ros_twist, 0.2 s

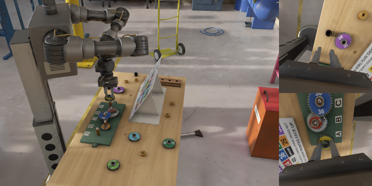R 287 -45 111, 0 0 -100, -95 30 0, 27. L 286 153 99, 0 0 -100, 94 -33 0, 28. Base. Camera 204 -1325 988, 17 81 -56, 97 -22 -2

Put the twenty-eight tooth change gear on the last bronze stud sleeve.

right_twist: {linear: {x: -0.002, y: -0.002, z: -0.069}, angular: {x: 0.00, y: 0.00, z: -0.19}}
right_gripper: {position: 0.000}
left_twist: {linear: {x: 0.000, y: 0.000, z: 0.000}, angular: {x: 0.00, y: 0.00, z: 0.00}}
left_gripper: {position: 0.028}
cmd_vel: {linear: {x: 0.000, y: 0.000}, angular: {z: 0.00}}
